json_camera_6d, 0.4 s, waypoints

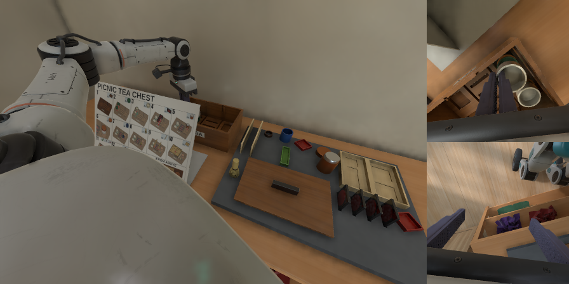R 366 324 -6, 0 72 69, -66 -52 54, 128. L -114 -116 730, 0 72 69, -58 -56 59, 5. Base. Head 49 44. Camera 532, 0 -72 -69
{"right": {"position": [0.366, 0.324, -0.006], "rotation": [-0.756, 0.455, -0.471, -0.655, -0.524, 0.544], "gripper": 0.128}, "left": {"position": [-0.114, -0.116, 0.730], "rotation": [-0.811, 0.404, -0.422, -0.585, -0.562, 0.585], "gripper": 0.005}, "base": [0.000, 0.000, 0.000], "head": [0.855, 0.766]}

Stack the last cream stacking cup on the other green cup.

{"right": {"position": [0.366, 0.324, -0.006], "rotation": [-0.756, 0.455, -0.472, -0.655, -0.524, 0.544], "gripper": 0.128}, "left": {"position": [-0.114, -0.088, 0.757], "rotation": [-0.811, 0.407, -0.420, -0.585, -0.562, 0.584], "gripper": 0.000}, "base": [0.000, 0.000, 0.000], "head": [0.855, 0.767]}
